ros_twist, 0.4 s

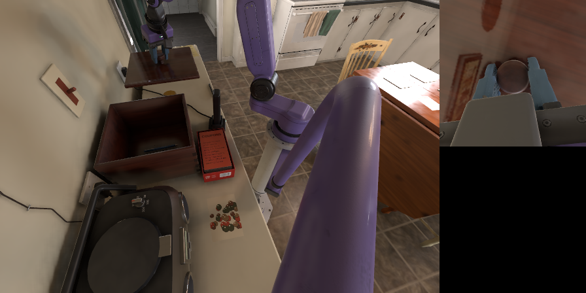R 576 20 219, 39 -11 -92, -28 -96 0, 39. Camera 18 477 518, 30 -51 -80, -86 -51 0

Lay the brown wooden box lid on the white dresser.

twist: {linear: {x: 0.124, y: -0.193, z: -0.081}, angular: {x: 0.00, y: 0.00, z: 0.00}}
gripper: {position: 0.029}
